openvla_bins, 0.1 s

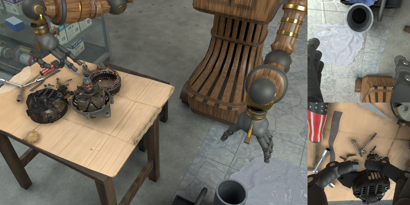R -382 -130 1149, 10 81 58, 97 4 -22, 18, tips 0 -19 129, 23 103 129, 0 17 130, -23 103 129. L 304 141 989, 2 73 68, -88 -31 37, 126, tips 0 76 145, 23 -74 147, 0 -74 147, -23 -74 147. Camera 1242, -2 -73 -68

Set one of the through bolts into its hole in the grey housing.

128 129 129 128 128 128 37 128 128 128 128 128 128 128 128 128 128 128 128 128 129 129 128 128 128 255 128 128 128 128 128 128 128 128 128 128 128 128
